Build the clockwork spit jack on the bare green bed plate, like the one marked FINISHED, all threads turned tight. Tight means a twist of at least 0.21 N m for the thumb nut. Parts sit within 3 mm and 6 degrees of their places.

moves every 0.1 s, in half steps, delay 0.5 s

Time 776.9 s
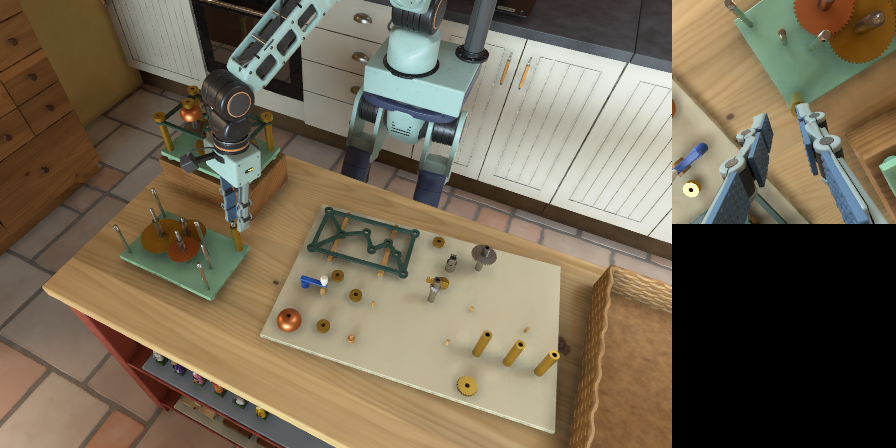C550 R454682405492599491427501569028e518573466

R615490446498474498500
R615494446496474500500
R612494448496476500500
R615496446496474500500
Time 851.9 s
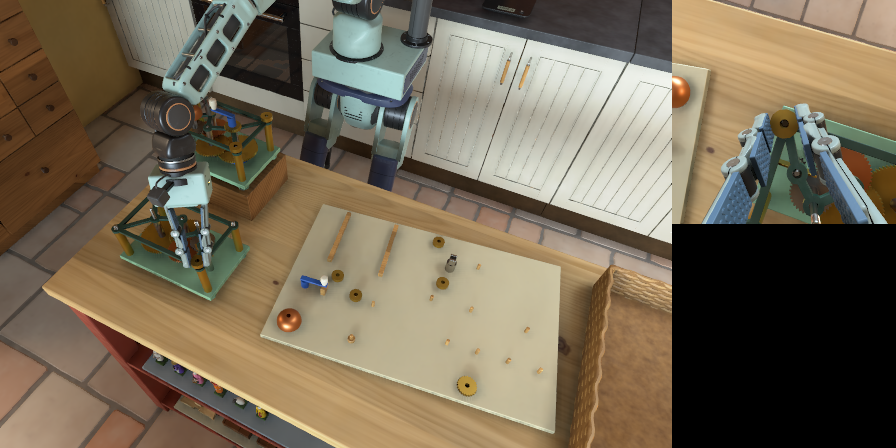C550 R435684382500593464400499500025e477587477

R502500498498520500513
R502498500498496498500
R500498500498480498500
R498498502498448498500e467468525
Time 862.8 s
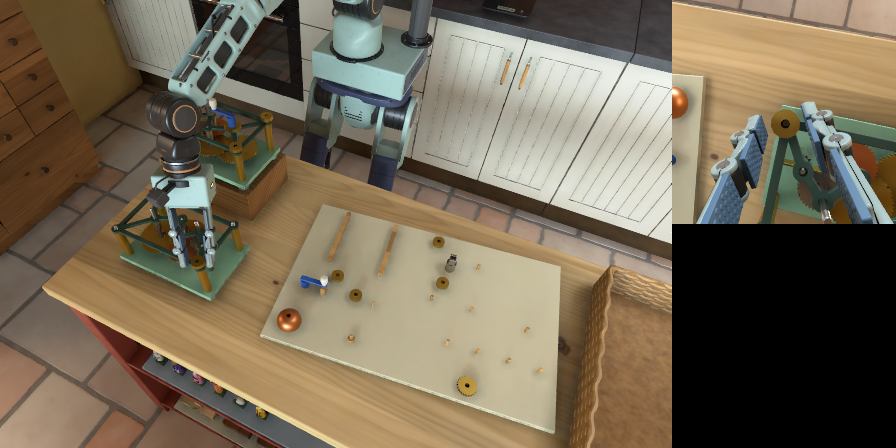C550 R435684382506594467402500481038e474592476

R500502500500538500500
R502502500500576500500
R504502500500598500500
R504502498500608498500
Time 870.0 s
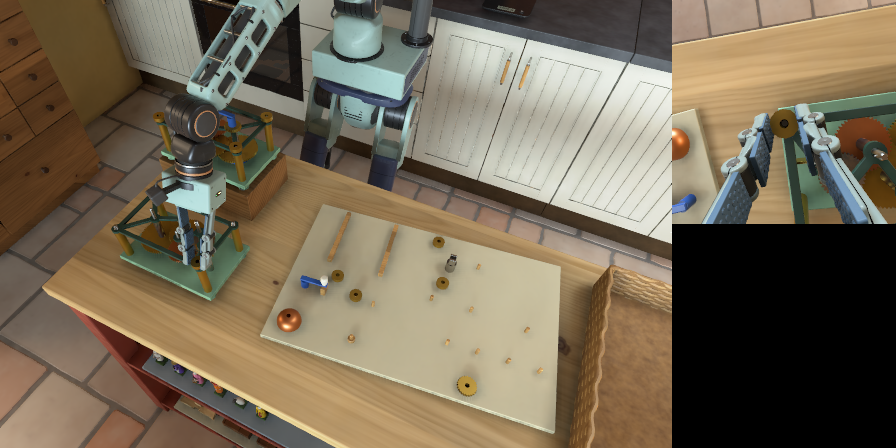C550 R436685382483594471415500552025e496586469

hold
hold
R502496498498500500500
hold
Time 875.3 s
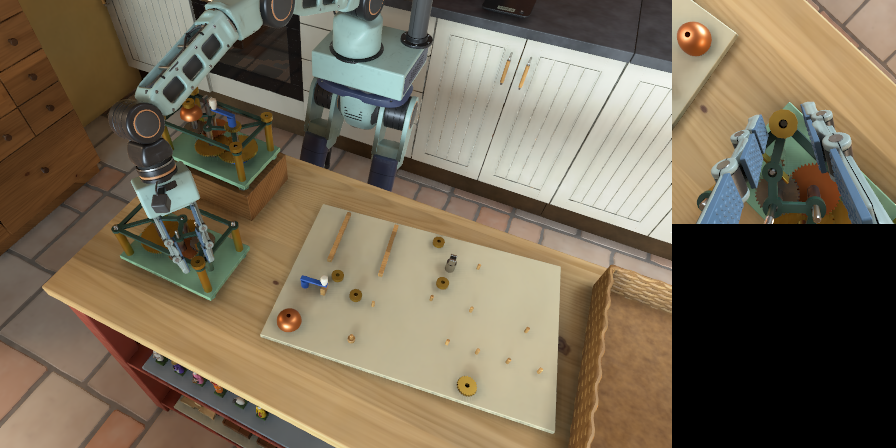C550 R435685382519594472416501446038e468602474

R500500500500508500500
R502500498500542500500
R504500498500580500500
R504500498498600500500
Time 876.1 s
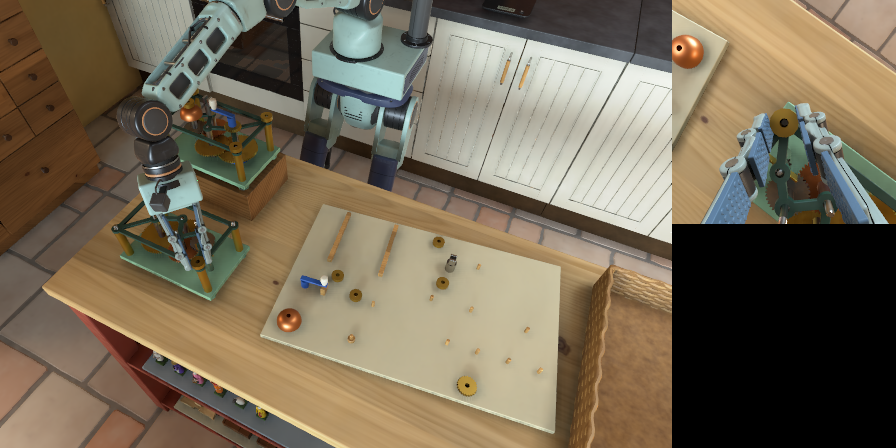C550 R435685382509594467403500474027e473592476

R503500494500608498500
R503498494498604500500
R501498494498600502500
R501498494498576502500
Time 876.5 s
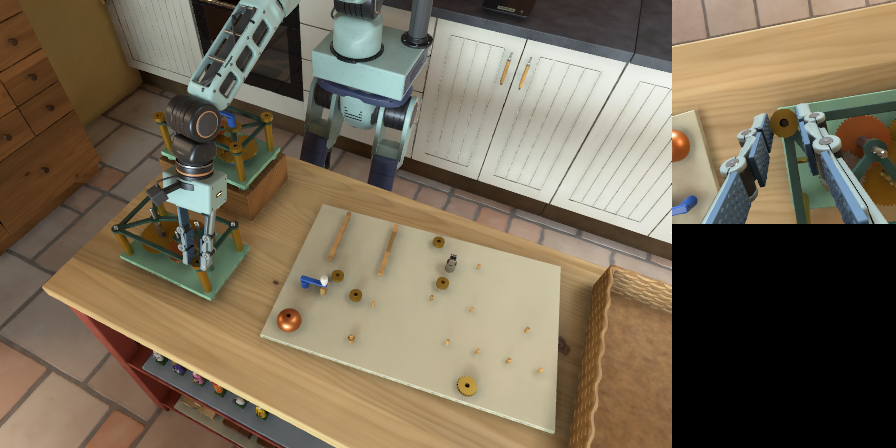C550 R436685382485594470411500545026e488584473

R500498496498532502500
R500498498498502500513
R500498500498488500500
R500498500498462500500
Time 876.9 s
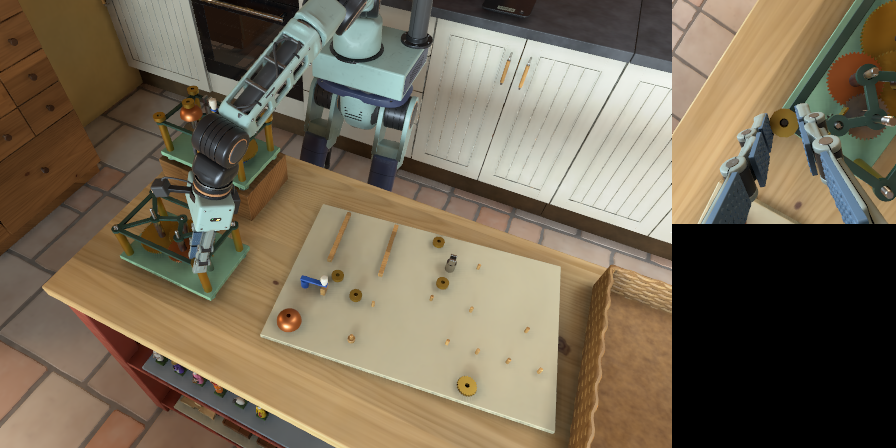C550 R436685382468594494481499598026e503602460

R500500502498426500500
R500500504500402500500
R497500506500396500500
R496502504500396500500
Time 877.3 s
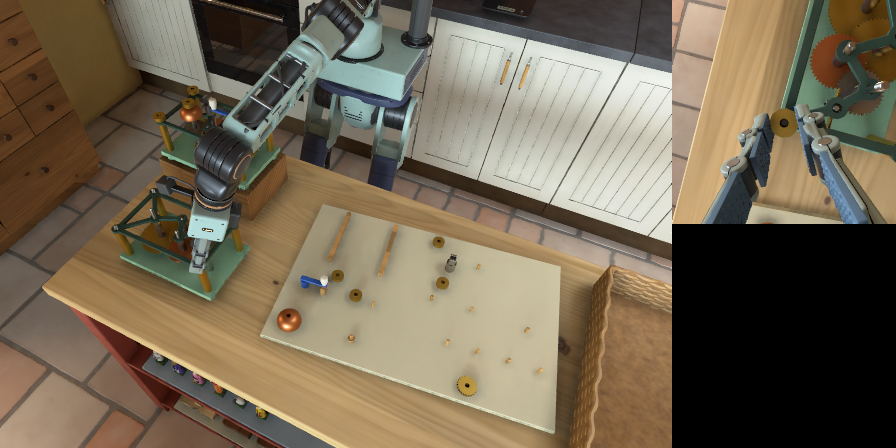C550 R436685381467594497491500600031e502605459

R496500504500394500500
R496500502500394500500
R494500501500394500500
R494500499500398498500
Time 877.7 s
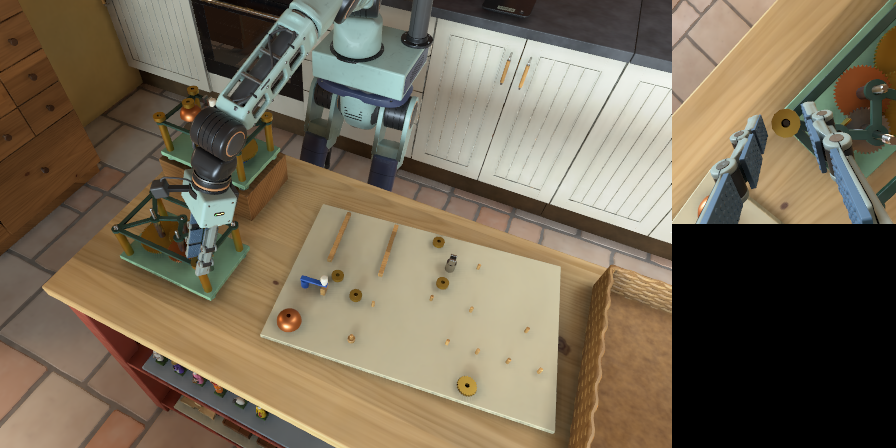C550 R436685382476594477431500573039e499588467

R494502499500404498500
R496502500500420500500
R498502502500452500500
R500502502500486500477
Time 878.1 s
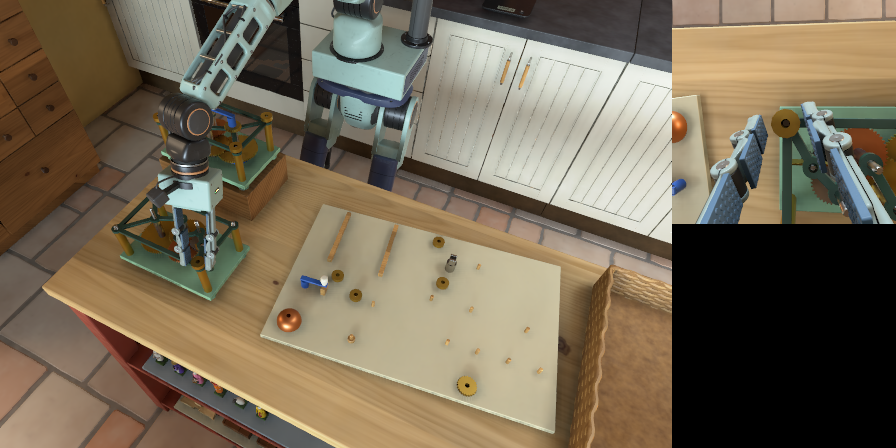C550 R435685382500594466400500500039e479586476

R500500500500502500500
R500500500500514500500
R502500500500550498500e529440507
R504500500500584500500
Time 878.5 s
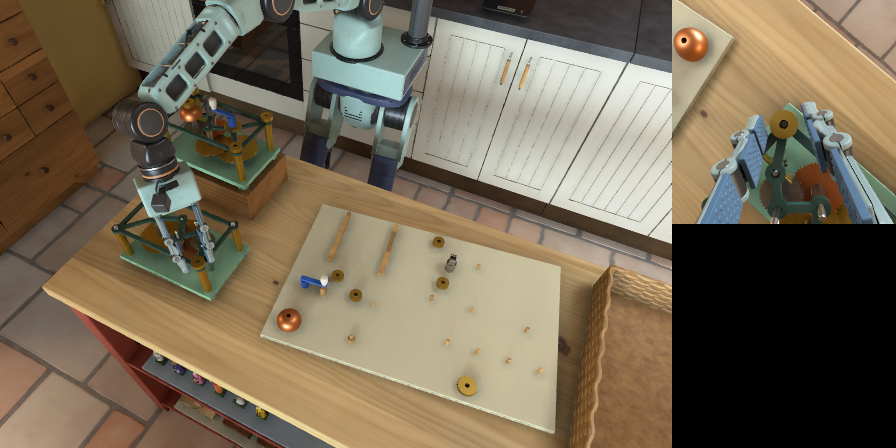C550 R435685382519594471416500446039e468601475

R504500500500600500500
R504500498500608498500
R504500498500610498500
R504500496500608498500
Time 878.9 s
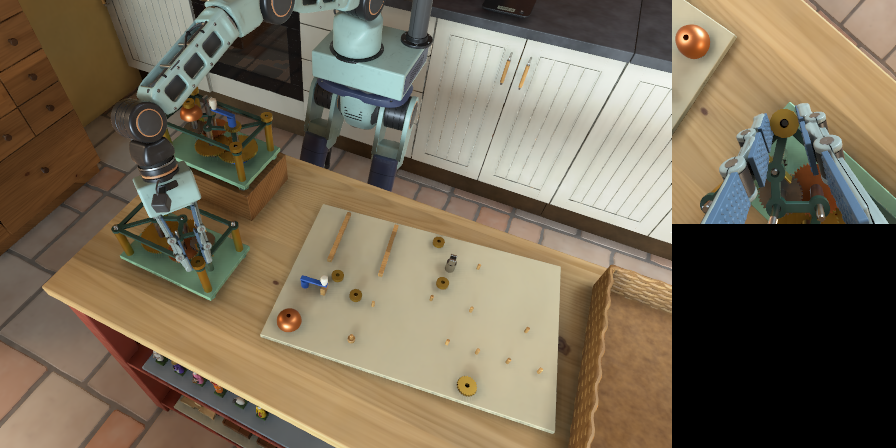C550 R435685382516594470411501454027e469600475

R504500496500610498500
R504500496500608498500
R503500494500602498500
R501498494498596500500
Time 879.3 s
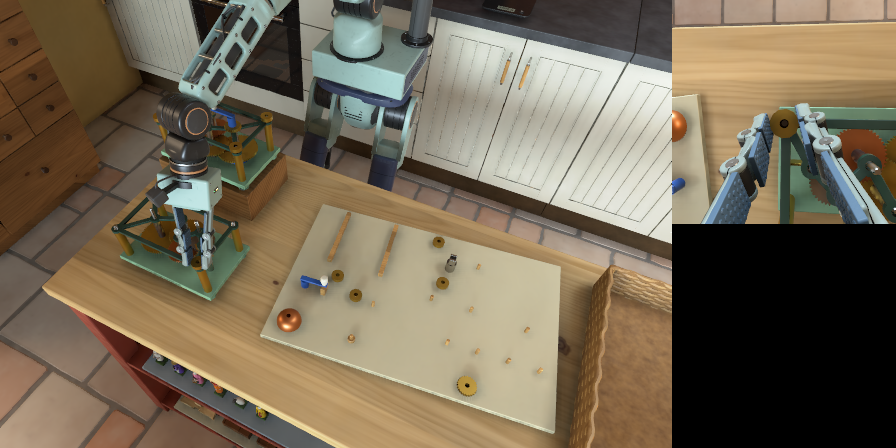C550 R435685382490594467404500529027e484584474

R502498496498566502500
R502498498498526502500
hold
hold
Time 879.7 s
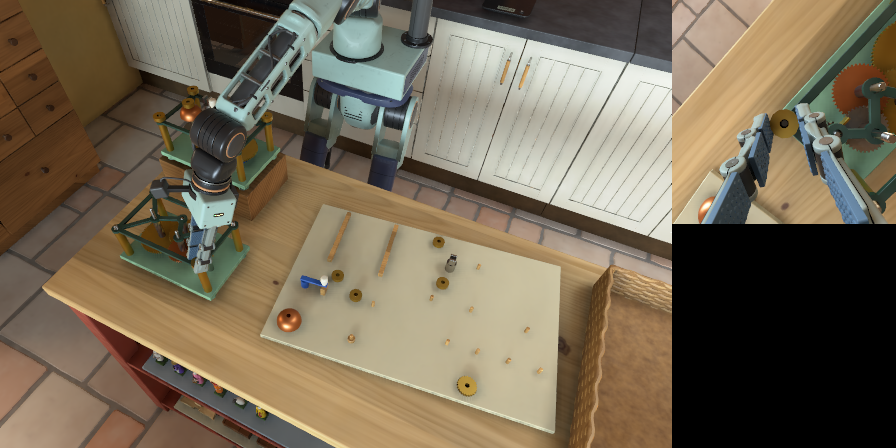C550 R436685382469594489466500594027e503597462

R502498498498490500511
R502498498498478500500
R500500502500444500500
R495502506500412500500e505418531
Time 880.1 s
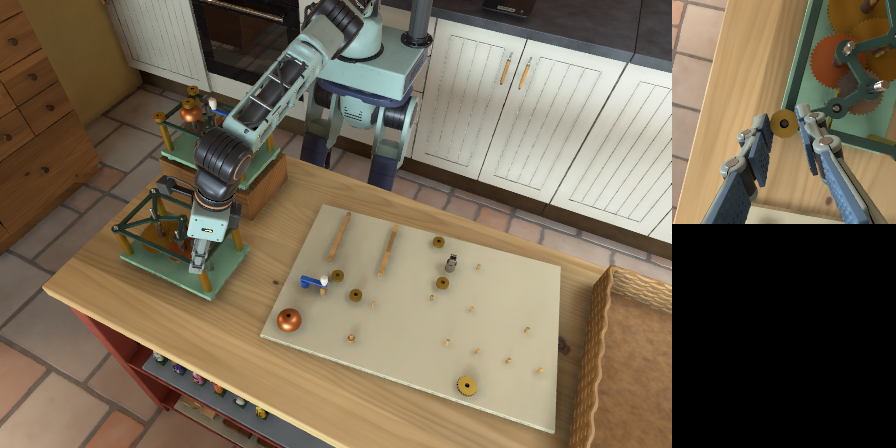C550 R436685381466594499496499600027e501606459

R497500506500398500500
R497500506500394500500
R496500504500396500500
R494498501500392500500
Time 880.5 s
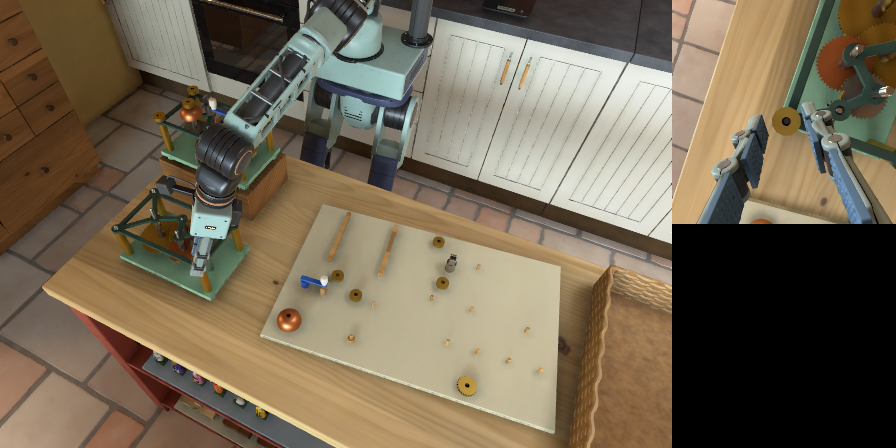C550 R436685381467594491473500596038e503599461

R496498500500394500500
R494500501500394500500
R494502501500400498500
R494502499500408498500
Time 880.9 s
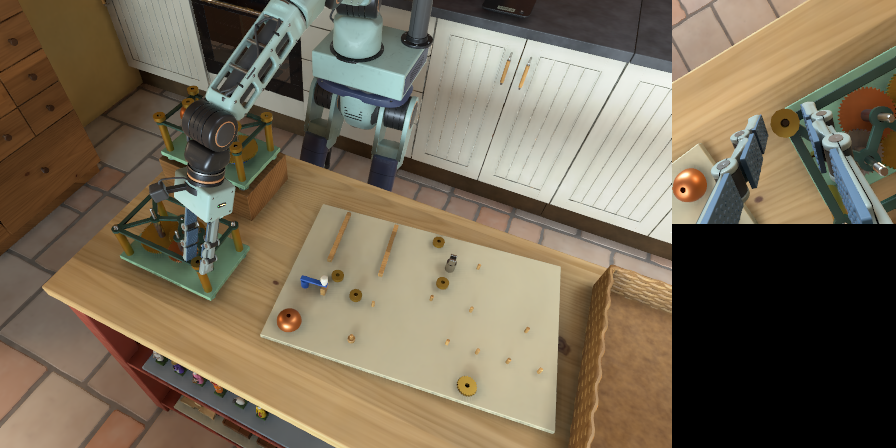C550 R436686382483594470413500549038e493585471

R496502500500436500500
R498502502500470500477
R502500502500494500500
R500502500500504500500
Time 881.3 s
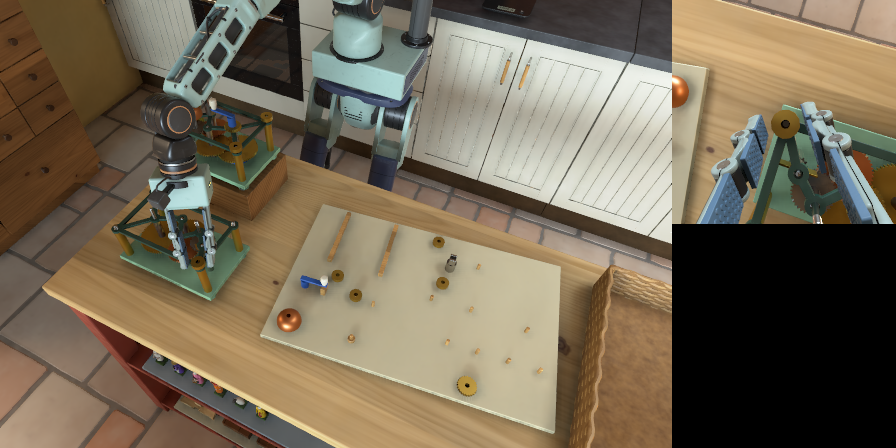C550 R435685382510594467404500472038e473592476

R502500498500530500500
R502500498500570500500
R504500498500596500500
R504500498500608498500e586438487
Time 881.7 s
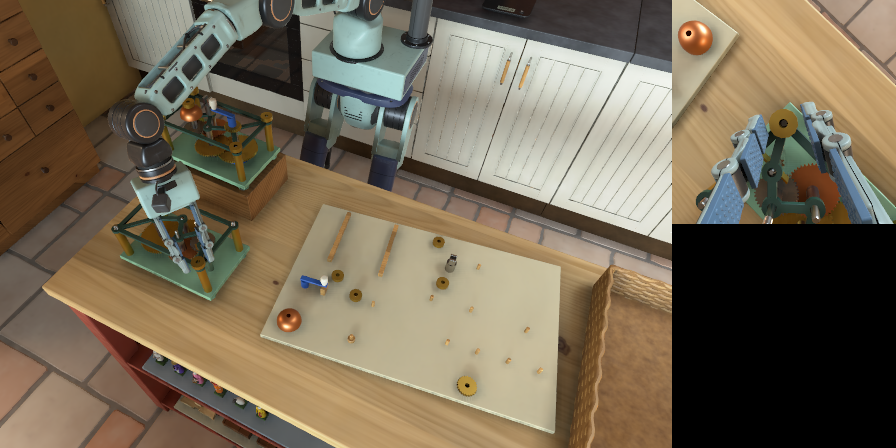C550 R435685382519594471416500445030e468602475

R504500498500608498500
R504500496500610498500
R504500496500608498500
R503500494500608498500
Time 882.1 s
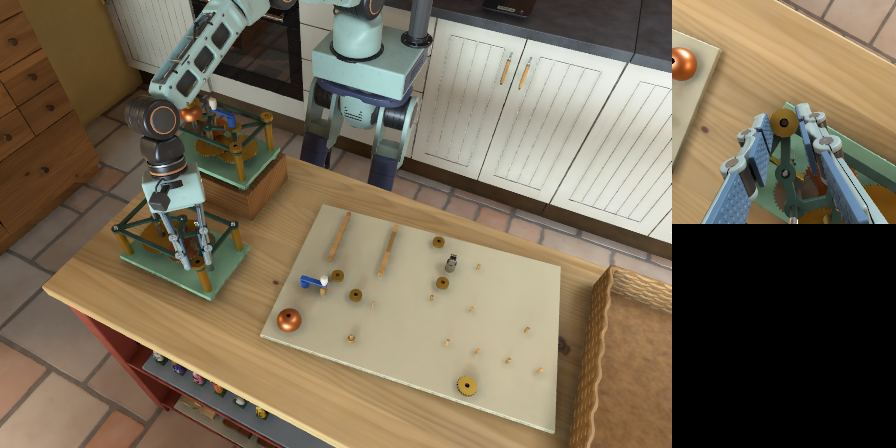C550 R435685382508594467402500478027e472593476

R503500494498608500500
R501498494498600500500
R501498494498584502500
R500498496498546502500
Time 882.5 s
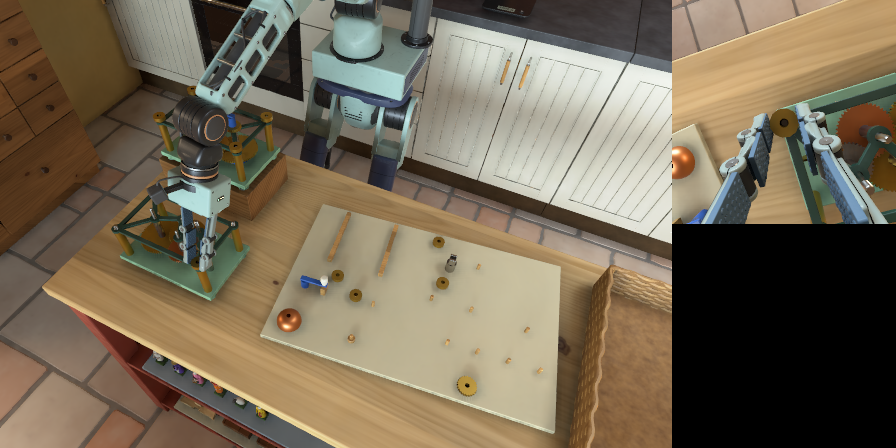C550 R436685382481594472418500557027e492585471

R500498498498510502511
R500498498498492500500
R500500500498472500500
R500502502500436500500
